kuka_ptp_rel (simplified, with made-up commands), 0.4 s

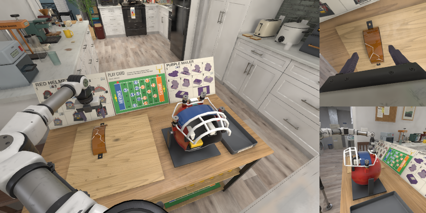R joints -42 94 98 72 84 84 -19, 859 75 152, 0 1 -100, -17 -98 -1, 86. Torso joints 688. Base. Head -25 43. Camera 245 -36 704, 66 -31 -68, -43 -90 0

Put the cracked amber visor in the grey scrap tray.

PTP_REL {A1 -4.67, A2 -1.53, A3 1.84, A4 7.99, A5 2.05, A6 -2.86, A7 -3.40}
